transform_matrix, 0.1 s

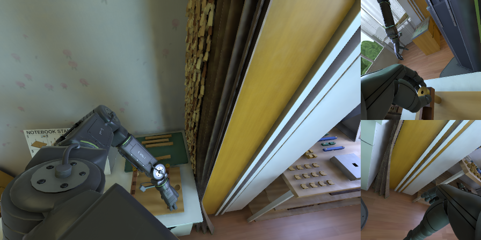R 223 -260 735, -9 -3 -100, 95 29 -10, 81, tips 13 -10 103, 18 89 104, 3 90 105, -11 90 102, -24 88 86. L 251 208 839, 0 0 -100, 22 98 0, 15, tips 17 -26 103, 20 -54 104, 4 -54 104, -9 -35 47, -18 -35 43. Base. Head 35 45. Camera 118 48 1597, 58 41 -70, 58 -81 0
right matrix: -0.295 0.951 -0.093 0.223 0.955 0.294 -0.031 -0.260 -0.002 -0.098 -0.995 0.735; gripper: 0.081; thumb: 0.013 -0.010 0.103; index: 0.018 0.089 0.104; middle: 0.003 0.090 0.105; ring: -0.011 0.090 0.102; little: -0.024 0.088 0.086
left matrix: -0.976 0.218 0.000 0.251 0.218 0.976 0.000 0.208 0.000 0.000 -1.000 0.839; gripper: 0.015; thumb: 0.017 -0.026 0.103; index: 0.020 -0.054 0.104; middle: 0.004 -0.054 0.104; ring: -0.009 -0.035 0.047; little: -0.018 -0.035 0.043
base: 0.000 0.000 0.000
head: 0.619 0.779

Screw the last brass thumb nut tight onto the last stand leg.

right matrix: -0.295 0.951 -0.093 0.222 0.955 0.294 -0.030 -0.260 -0.001 -0.097 -0.995 0.735
left matrix: -0.886 0.463 -0.001 0.252 0.463 0.886 0.000 0.207 0.001 -0.001 -1.000 0.839; gripper: 0.000; thumb: 0.011 -0.051 0.092; index: 0.018 -0.042 0.100; middle: 0.005 -0.044 0.099; ring: -0.009 -0.036 0.047; little: -0.018 -0.034 0.043
head: 0.617 0.779
